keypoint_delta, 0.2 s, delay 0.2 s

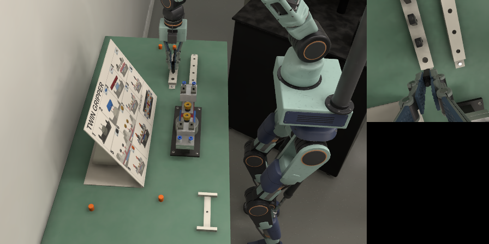R -24 1040 1288, 0 100 0, 100 0 -6, 11. Base. Camera 1144, 1 73 69, 100 -1 0

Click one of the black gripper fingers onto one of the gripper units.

R514442433513500500491500502 B500500500
